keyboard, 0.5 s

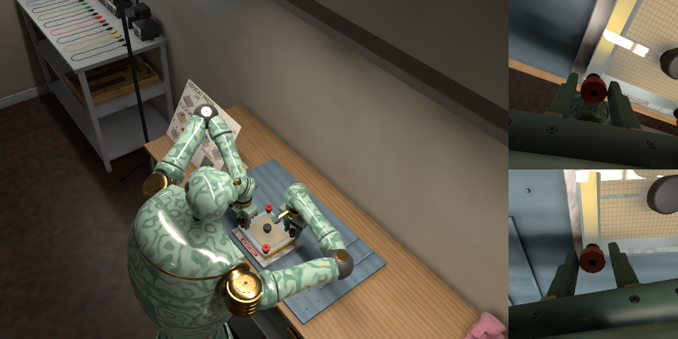R 176 1399 1049, 1 100 0, -73 0 69, 39. L -12 1401 1091, 0 100 0, 72 0 -69, 39. Base. Camera 2354, 2 71 70, 100 -2 0

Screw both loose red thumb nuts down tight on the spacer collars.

R> e20 x21 L> e20 x21
